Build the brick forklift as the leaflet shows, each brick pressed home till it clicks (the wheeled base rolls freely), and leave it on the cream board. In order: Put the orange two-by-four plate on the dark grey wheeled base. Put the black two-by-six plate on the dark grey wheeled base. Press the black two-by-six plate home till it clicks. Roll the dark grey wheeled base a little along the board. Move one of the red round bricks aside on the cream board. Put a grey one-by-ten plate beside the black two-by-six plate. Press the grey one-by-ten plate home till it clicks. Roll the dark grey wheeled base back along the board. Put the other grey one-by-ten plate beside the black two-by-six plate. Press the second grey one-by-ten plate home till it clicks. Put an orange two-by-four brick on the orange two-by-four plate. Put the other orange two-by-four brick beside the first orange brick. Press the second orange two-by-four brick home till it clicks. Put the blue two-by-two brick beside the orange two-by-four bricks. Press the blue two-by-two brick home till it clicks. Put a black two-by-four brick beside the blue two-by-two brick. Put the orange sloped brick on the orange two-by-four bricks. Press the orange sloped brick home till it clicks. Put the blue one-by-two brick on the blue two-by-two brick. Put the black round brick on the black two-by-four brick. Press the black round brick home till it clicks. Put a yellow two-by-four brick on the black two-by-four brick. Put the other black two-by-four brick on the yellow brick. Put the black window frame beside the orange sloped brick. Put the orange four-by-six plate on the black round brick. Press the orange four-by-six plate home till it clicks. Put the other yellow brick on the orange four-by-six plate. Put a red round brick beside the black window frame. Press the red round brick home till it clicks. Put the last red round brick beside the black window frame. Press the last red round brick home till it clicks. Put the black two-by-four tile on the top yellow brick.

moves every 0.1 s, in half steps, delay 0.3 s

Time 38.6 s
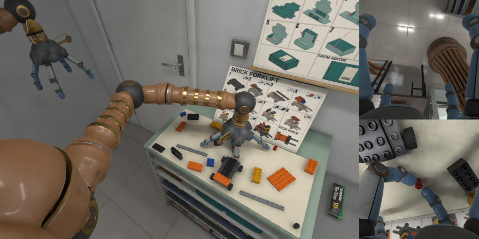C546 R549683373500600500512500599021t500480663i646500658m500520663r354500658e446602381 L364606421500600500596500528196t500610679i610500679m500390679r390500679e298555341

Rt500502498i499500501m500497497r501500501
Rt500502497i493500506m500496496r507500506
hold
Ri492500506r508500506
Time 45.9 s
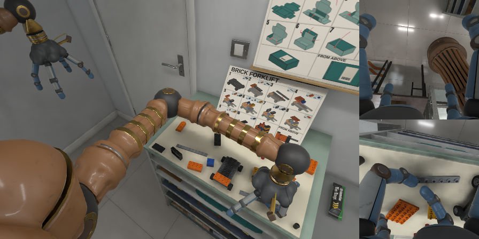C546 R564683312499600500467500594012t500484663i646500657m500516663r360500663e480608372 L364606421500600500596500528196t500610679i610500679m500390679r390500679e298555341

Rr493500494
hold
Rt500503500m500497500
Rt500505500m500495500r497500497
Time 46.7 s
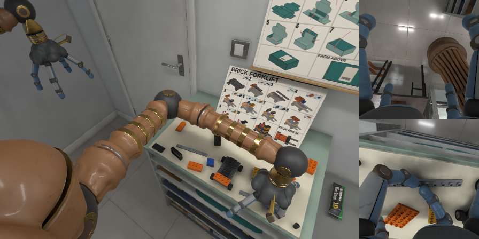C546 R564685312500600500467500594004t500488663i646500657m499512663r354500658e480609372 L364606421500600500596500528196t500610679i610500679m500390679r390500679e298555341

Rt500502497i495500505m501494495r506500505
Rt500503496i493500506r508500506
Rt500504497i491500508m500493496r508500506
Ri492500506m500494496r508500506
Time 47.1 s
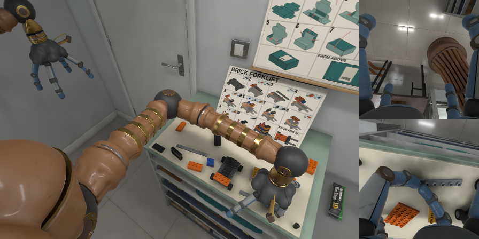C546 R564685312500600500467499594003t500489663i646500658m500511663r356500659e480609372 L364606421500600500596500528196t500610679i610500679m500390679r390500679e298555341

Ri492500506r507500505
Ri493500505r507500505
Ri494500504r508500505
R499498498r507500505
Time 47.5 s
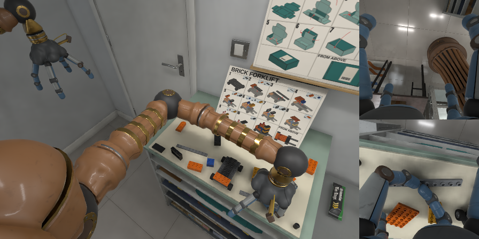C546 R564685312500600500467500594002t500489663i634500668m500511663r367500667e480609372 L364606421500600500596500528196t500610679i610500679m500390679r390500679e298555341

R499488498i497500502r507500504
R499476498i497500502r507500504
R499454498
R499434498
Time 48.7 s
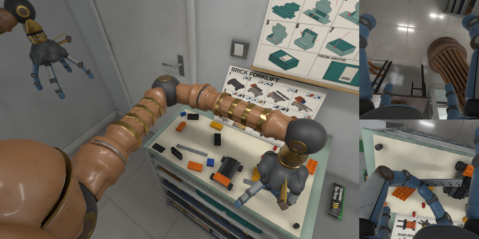C546 R563656313500600500458500591002t500489663i627500672m500511663r379500674e480594374 L364606421500600500596500528196t500610679i610500679m500390679r390500679e298555341

R479486529500438500500e466506511
R478490533502436501500
R478494533501436502500
R477496537500438500500
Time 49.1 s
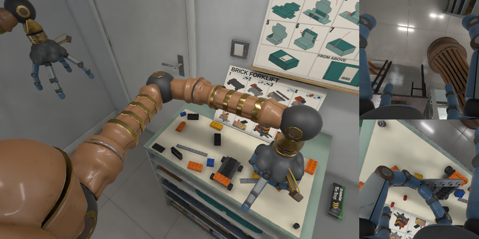C546 R560652319500600500424500565002t500489663i627500672m500511663r379500674e475593376 L364606421500600500596500528196t500610679i610500679m500390679r390500679e298555341

R474498540500438500500
R470498545500438500500
R468498553502446501500e437478515
R464498558502456501500e438466513
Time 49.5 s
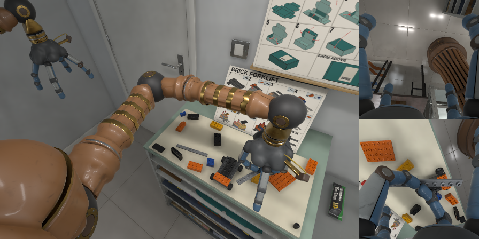C546 R555651328500600500402500521002t500489663i627500672m500511663r379500674e466593379 L364605421500600500596500528196t500610679i610500679m500390679r390500679e298555341

R458496565502472501500e430482511
R456498571500490500500e422500509
R456506573500498500500
R458518567
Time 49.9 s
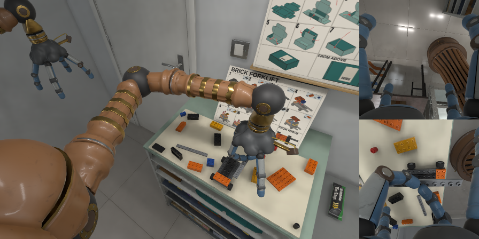C546 R547651342499600500401499487002t500489663i627500672m500511663r379500674e452589382 L364606421500600500596500528196t500610679i610500679m500390679r390500679e298555341

R473532544
R486548519
R497560503
R498560499
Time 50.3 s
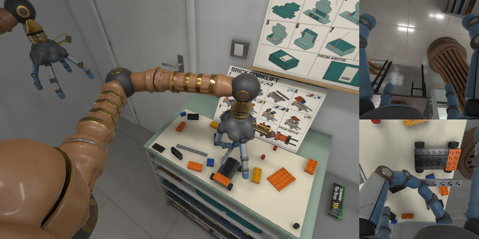C546 R538657357499600500401499486002t500489663i627500672m500511663r379500674e439591382 L363606421500600500596500528196t500610679i610500679m500390679r390500679e298555341

R499546498
R499526498
R499510498
R499502496
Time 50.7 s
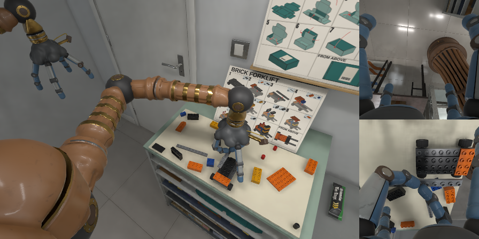C546 R538668357499600500401499486002t500489663i627500672m500511663r379500674e438597381 L364605421500600500596500528196t500610679i610500679m500390679r390500679e298555341

hold
hold
R499508498499500498500
R499516498497500497500
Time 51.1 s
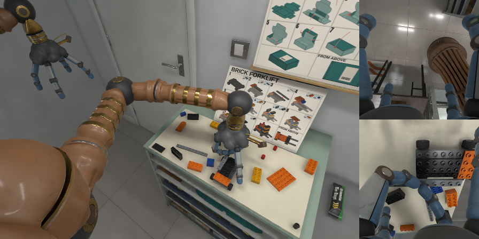C546 R538670357499600500401499486002t500489663i627500672m500511663r379500674e438598381 L364606421500600500596500528196t500610679i610500679m500390679r390500679e298555341

R499514498
R499508498
R499506498e497518497
R499504498e492516498
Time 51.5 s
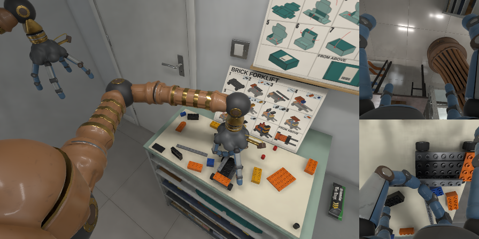C546 R538673357501600498401500486002t500489663i627500672m500511663r379500674e437600381 L364606421500600500596500528196t500610679i610500679m500390679r390500679e298555341

R499502498e496506499
Re498502499
hold
hold
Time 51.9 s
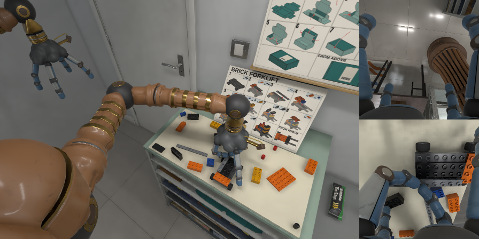C546 R538674357501600499401500486002t500489663i627500672m500511663r379500674e437602381 L364606421500600500596500528196t500610679i610500679m500390679r390500679e298555341

R499502496
R499504496499500498500
R499504496
R499504498
hold
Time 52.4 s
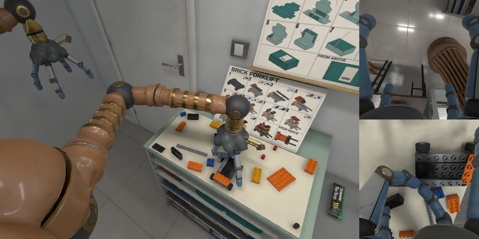C546 R539675357501600498401501486002t500489663i627500672m500511663r379500674e437603380 L364606421500600500596500528196t500610679i610500679m500390679r390500679e298555341

hold
R499494496
R499492498
R496492499501498498500
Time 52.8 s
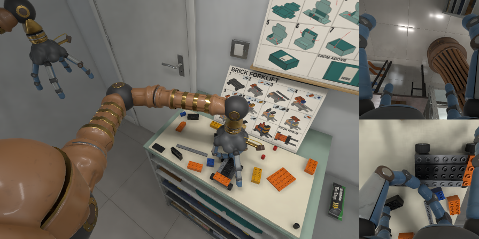C546 R539676357502600498401501486002t500489663i627500672m500511663r379500674e436603380 L364606421500600500596500528196t500610679i610500679m500390679r390500679e298555341

R496494499501498496500
hold
hold
hold
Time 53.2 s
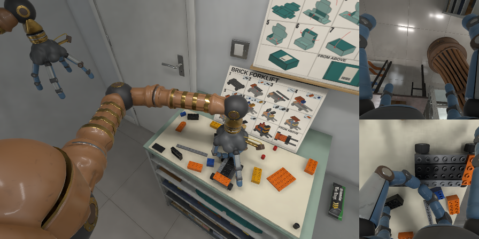C546 R538675357503600498401503485002t500489663i627500672m500511663r379500674e435603380 L364606421500600500596500528196t500610679i610500679m500390679r390500679e298555341

hold
R499498498
Rt500505496m499495497
hold
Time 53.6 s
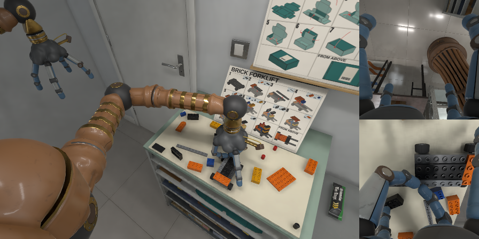C546 R538675357503600498401503485002t500489663i627500672m500511663r379500674e435603380 L364606421500600500596500528196t500610679i610500679m500390679r390500679e298555341

R499500498
R499502498
R501504498
R499504498
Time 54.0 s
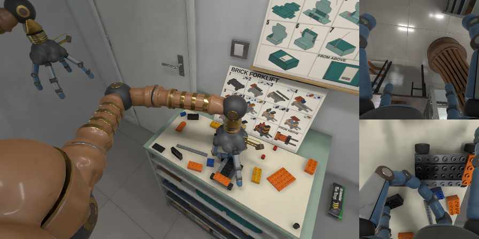C546 R538675357503600498401503485002t500489663i627500672m499511664r379500674e435603380 L364606421500600500596500528196t500610679i610500679m500390679r390500679e298555341

R499502498
hold
hold
hold
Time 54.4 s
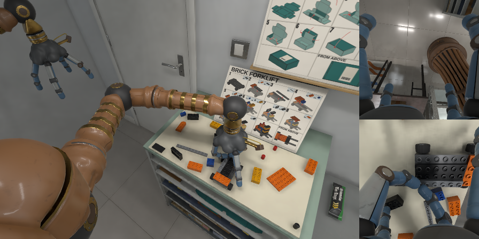C546 R538676357503600498401503485002t500489663i627500672m499511664r379500674e435604380 L364605421500600500596500528196t500610679i610500679m500390679r390500679e298555341

hold
hold
R499500498
Rt500503498m500495497
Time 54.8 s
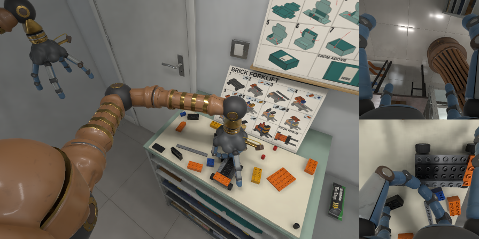C546 R538676357503600498401503485002t500489663i627500672m499511664r379500674e435604380 L364606421500600500596500528196t500610679i610500679m500390679r390500679e298555341

Rt500501499m500498499
Rt500499500m500501500
Rt500498500m500502500
Rt500498500m500503500
Rt500497500m500504501
Rt500497500m500505501
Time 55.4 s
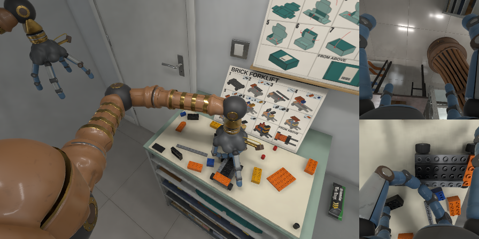C546 R538676357503600498401503485003t500489663i627500672m499511663r379500674e435604380 L364606421500600500596500528196t500610679i610500679m500390679r390500679e298555341

Rt500497500m500505500
R499496498
hold
Ri509500494m501500500r488500493
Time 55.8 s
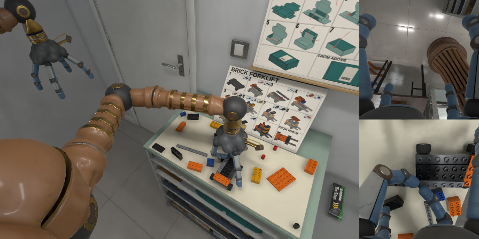C546 R538676357503600498401503485010t500485663i627500672m499515663r379500674e435604380 L364606421500600500596500528196t500610679i610500679m500390679r390500679e298555341

Ri512500491m501498500r482500489
Ri515500489r482500488
Ri511500491r487500490
Ri507500494r492500494
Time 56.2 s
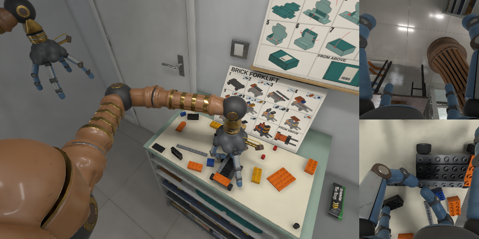C546 R538676357503600498401503485014t500484663i634500668m500518663r369500669e435604380 L364606421500600500596500528196t500610679i610500679m500390679r390500679e298555341

Ri503500497r495500496
R499488498502498501500i505500496
R497478495502496501500t500497500m500503499r499500499
R494474492500486500500t500492500i503500497m500508499
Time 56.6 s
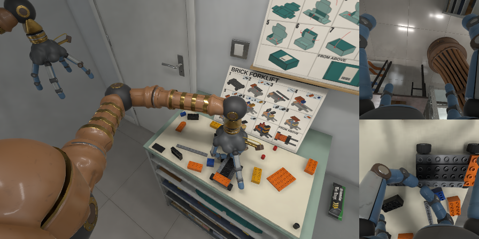C546 R538676357503600498401503485012t500484663i642500661m500516663r356500659e435604380 L364606421500600500596500528196t500610679i610500679m500390679r390500679e298555341

R491476487500472500500m500507500
R489482482501458502500r498500498
R486492477501448502500r497500497
R485498475499442502500
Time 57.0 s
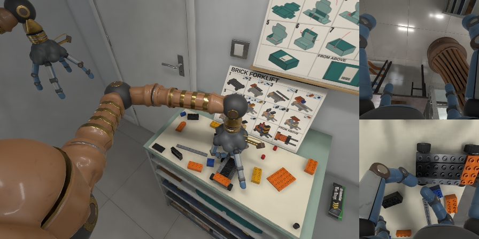C546 R537671356503600499404503474025t500478663i646500658m500522662r356500660e435602381 L364606421500600500596500528196t500610679i610500679m500390679r390500679e298555341

R484498477499442504500
R485500479499450504500
R489502482499460502500
R491504487499472502500
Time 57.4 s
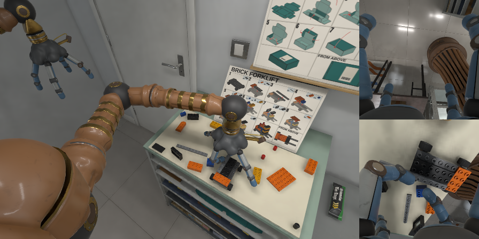C546 R535670352502600500420501440027t500476663i646500658m500523663r356500660e434603380 L364606421500600500596500528196t500610679i610500679m500390679r390500679e298555341

R494506492500484500500
hold
hold
hold
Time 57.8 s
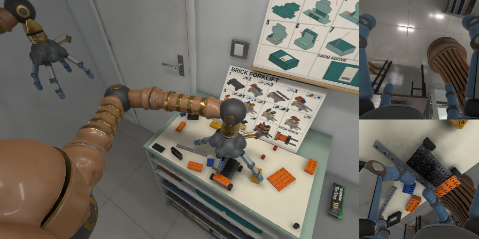C546 R533671349500600500440500420027t500476663i646500658m500523663r357500660e434606380 L364606421500600500596500528196t500610679i610500679m500390679r390500679e298555341

R499504496
R499510496
R499510498e499516496
R499510498
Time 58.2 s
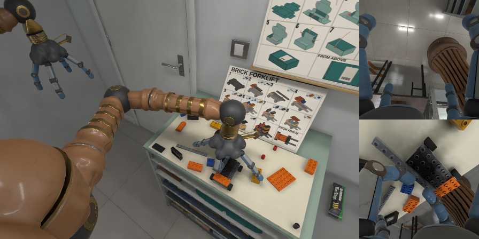C546 R532672349500600500440500420027t500476663i646500658m500523663r357500660e434606380 L364606421500600500596500528196t500610679i610500679m500390679r390500679e298555341

R499510498
R499512498
R499514498
R499518498m500502501
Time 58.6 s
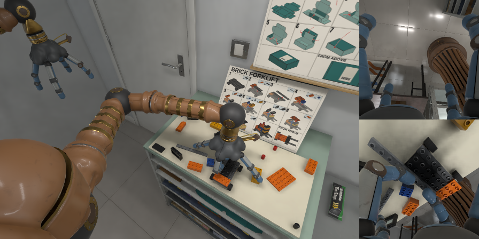C546 R533675349500600500440500420027t500476663i646500658m500523662r357500660e434608379 L364606421500600500596500528196t500610679i610500679m500390679r390500679e298555341

R499522498t500499502m500503502
R498524499t500498502m500503503r498500498
R497522497t500499501i497500503m500499501r499500499
R497518497t500500502i492500506m500498501r503500503
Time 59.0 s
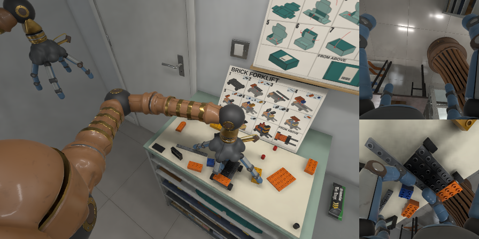C546 R533677349501600500440501420024t500478660i646500658m500522660r357500660e434609379 L363605420500600500596500528196t500610679i610500679m500390679r390500679e298555341

R498508499t500500502r506500505
R498496499i492500506r507500505
R499488498i492500506r506500505
R497484497t500499502i492500505m500500501r505500503
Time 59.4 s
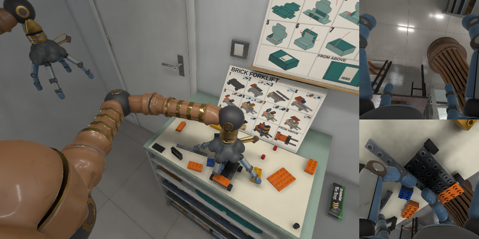C546 R533677348501600500440501420019t500481658i639500663m500519658r360500663e433610379 L364606421500600500596500528196t500610679i610500679m500390679r390500679e299555341

R497484497t500498503i511500492m500504503r490500491
R497488497t500495502i513500490m500507503r490500492
Ri512500491r489500491
hold
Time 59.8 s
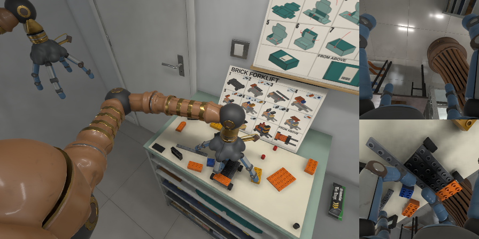C546 R532675349500600500440500420022t500478661i634500667m500520661r365500666e433608379 L364605421500600500596500528196t500610679i610500679m500390679r390500679e298555341

Ri504500496
Ri503500497
hold
Ri503500497
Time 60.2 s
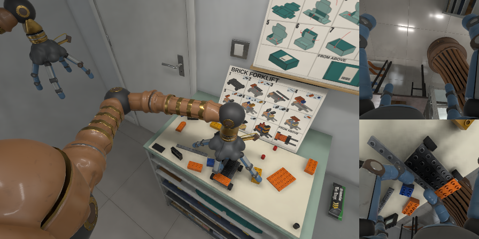C546 R532674349500600500440500420033t500474663i644500659m500526663r354500658e433608379 L364606421500600500596500528196t500610679i610500679m500390679r390500679e298555341

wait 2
R501486496
R504476495t500503500i503500498m500497500
R514478487t500508500m500491500
R523486480t500501500m500498499
R522500481t500503498i497500502m500495497r504500503
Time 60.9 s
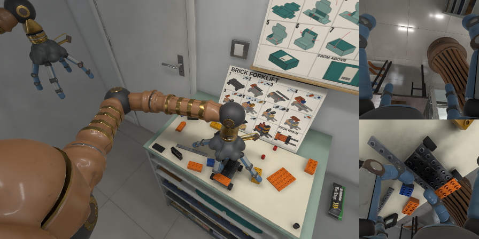C546 R533673348500600500440500420033t500474663i643500660m500526663r354500658e434606380 L364606421500600500596500528196t500610679i610500679m500390679r390500679e298555341

R514512489t500504500i501500499m500496500r499500500
R504510493t500504501m500496501r499500499
Rt500504501m500496501
Rt500501499i501500500m500498499
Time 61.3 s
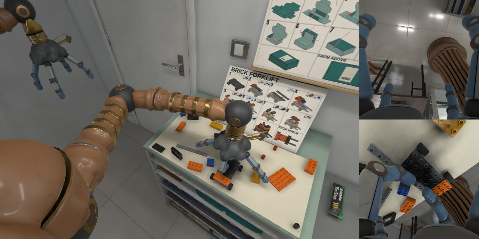C546 R537672345500600500440500420021t500480662i644500659m500520662r356500659e440606380 L364605421500600500596500528196t500610679i610500679m500390679r390500679e298555341

Rt500503498i495500504m500495497r504500504
R499500498t500501499i499500501m500499499r500500501
R500508500t500502499i498500502m500497498r504500503
R500514500t500502499i498500501m500497498r506500505
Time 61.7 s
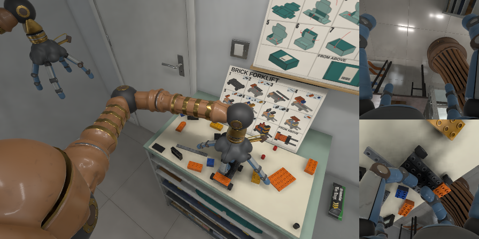C546 R537672345500600500440500420014t500483662i647500657m500516662r354500658e440607380 L363606421500600500596500528196t500610679i610500679m500390679r390500679e298555341

R499514498i495500504r507500506
R499510498i493500505m500498499r504500503
R499508498t500499502i507500494m500503503r490500491
R499506498r490500491
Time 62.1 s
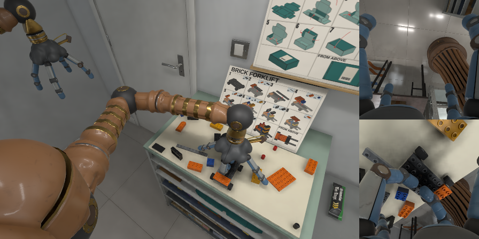C546 R537675345500600500440500420008t500485661i640500663m500513660r363500665e440608379 L364606421500600500596500528196t500610679i610500679m500390679r390500679e298555341

hold
R500500500t500498502m500503502
R503500503
R505500506t500497503m500503503
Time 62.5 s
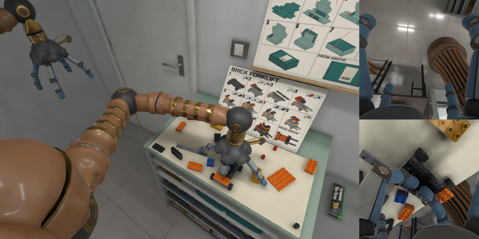C546 R537676345501600500440500420008t500486661i644500659m500514661r356500659e440609379 L364605421500600500596500528196t500610679i610500679m500390679r390500679e298555341

R508500509m500503503
R509502511m500504503
R511502514t500497503
R514502517
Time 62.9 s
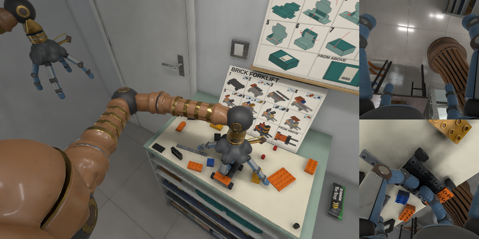C546 R538676347500600500440500420009t500486662i646500658m500514662r354500657e440608379 L364606421500600500596500528196t500610679i610500679m500390679r390500679e298555341

R515502519t500496503m499504503
R513502518
R512502516502500501500
R511502514t500496504m500505504
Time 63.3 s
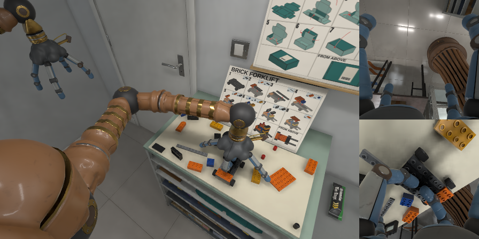C546 R542676351500600500440500420010t500485662i646500658m500515662r354500657e442608380 L364606421500600500596500528196t500610679i610500679m500390679r390500679e298555341

R509502511
R506502508
R503504503
R502504501
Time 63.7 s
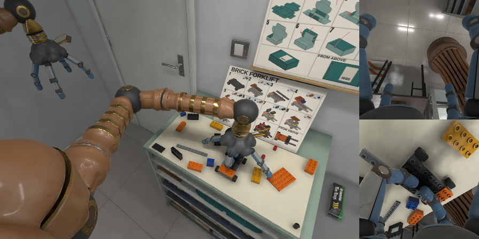C546 R544676355500600500440500420011t500485662i646500658m500515662r354500657e444607380 L364606421500600500596500528196t500610679i610500679m500390679r390500679e298555341

hold
hold
R501500498
R499498498
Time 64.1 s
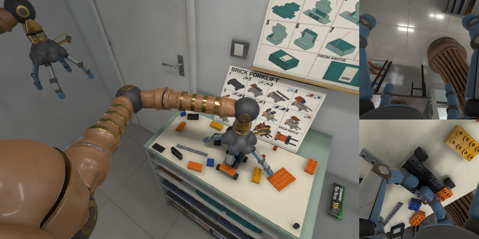C546 R545676356500600500440500420011t500484663i646500658m500515663r354500657e445606380 L363606421500600500596500528196t500610679i610500679m500390679r390500679e298555341

R499492498m500504503
R499488498m500502501
R499490498t500499500m500499499
Rt500502498m500497498
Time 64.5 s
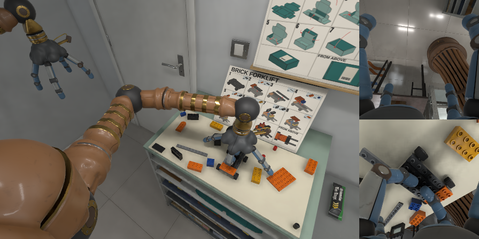C546 R545676356500600500440500420015t500483664i646500658m500518665r354500657e444606380 L364606421500600500596500528196t500610679i610500679m500390679r390500679e298555341

Rm500497498
Rt500502498
R499496498
R497488497t500501499e496504499
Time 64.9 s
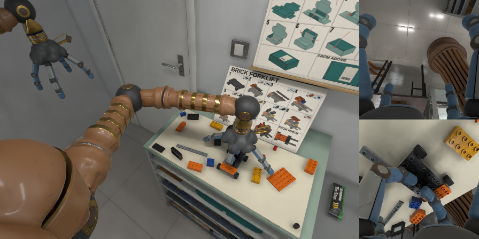C546 R545674356500600501440500420014t500483664i646500658m500516664r354500657e444605380 L364605421500600500596500528196t500610679i610500679m500390679r390500679e298555341

R490480499500504500500
R468478509500514500500
R444480521500522500500
R416486532500532500500
R398494537500542500500
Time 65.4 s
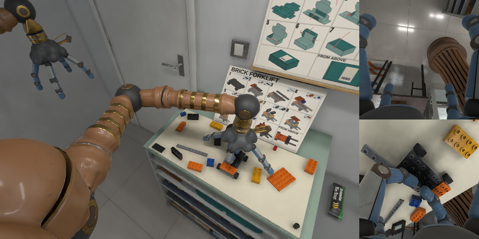C546 R542671357500600501436500423013t500484663i646500658m500516663r354500657e441604380 L364605421500600500596500528196t500610679i610500679m500390679r390500679e298555341

R388498540499546502500
R391504539499544502500e386496477
R409512532499536502500
R430520525499528502500
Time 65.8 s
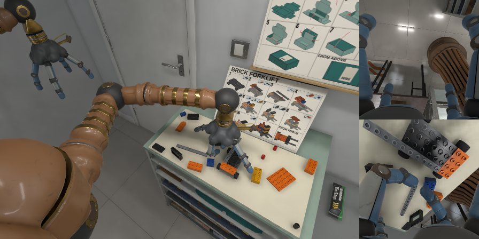C546 R521670365500600501416501445013t500484663i646500658m500516663r354500657e418600379 L363606421500600500596500528196t500610679i610500679m500390679r390500679e298555341

R458522515499518502500
R482520505
R494510500500502500500
hold
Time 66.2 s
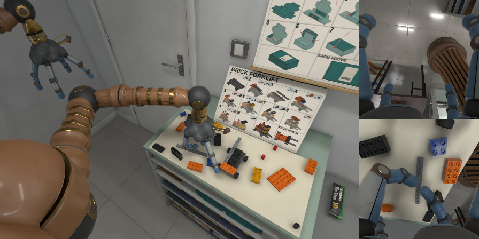C546 R506673371500600500407500464013t500484663i646500658m500516663r354500657e402601374 L364605421500600500596500528196t500610679i610500679m500390679r390500679e298555341

hold
hold
hold
hold
